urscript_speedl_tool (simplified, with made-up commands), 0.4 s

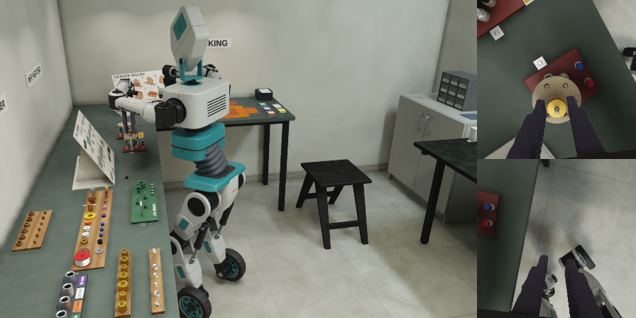R -363 717 2257, 0 100 0, 96 0 29, 26. L -599 787 2233, 0 100 0, 98 0 -20, 31. Base. Camera 899, 0 39 92, 100 -1 0

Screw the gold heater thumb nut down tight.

right: speedl(in_tool([0.000, 0.000, 0.000, 0.00, 0.00, 0.00]), a=5)
right: rq_move(204)
left: speedl(in_tool([0.000, 0.000, 0.000, 0.00, 0.00, 0.00]), a=5)
left: rq_move(217)
set_base([0.000, 0.000, 0.000])
